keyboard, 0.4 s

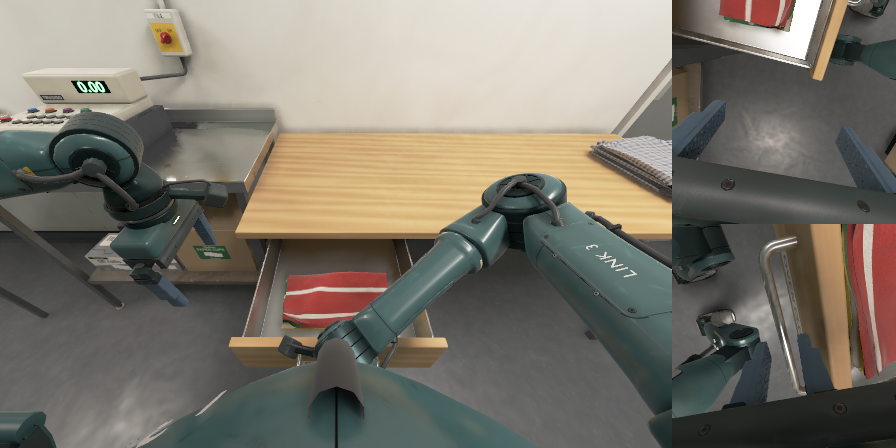R 10 509 135, -1 98 18, 1 -18 98, 28. L -236 317 236, 3 100 4, 0 4 -100, 110. Base. Head 0 43. Camera 1283, 0 68 73, 100 0 0

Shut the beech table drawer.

R> f11 w3
